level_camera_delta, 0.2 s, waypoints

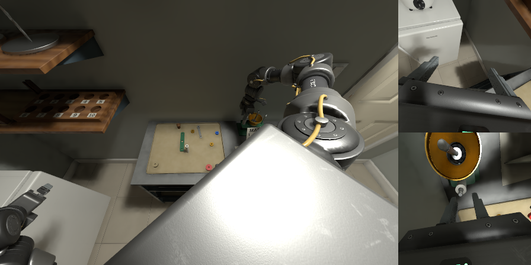R 297 653 616, 0 100 1, 3 1 -100, 34. L -547 473 67, -61 69 38, 54 0 84, 110. Base. Head -41 54. Camera 811, 0 81 59, 100 0 0

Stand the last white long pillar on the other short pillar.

R445502493500500500503 L499501500500500500500 B500500500
